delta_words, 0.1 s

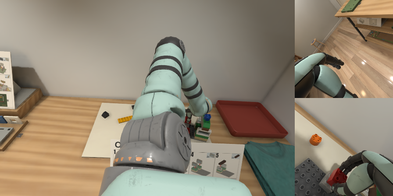R 262 573 556, -1 100 0, 26 1 97, 27, tips 13 19 104, 20 58 105, 6 59 105. L -297 525 -210, 5 100 0, 99 -5 -11, 81, tips 13 10 103, 18 -89 104, 3 -89 105. Base. Head -84 38. Camera 1447, 4 62 78, 100 -6 0

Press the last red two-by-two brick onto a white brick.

R down 9 tipaway 0 close 15t503515497i499491498m500495498 L right 0 tipaway 0 B500500500
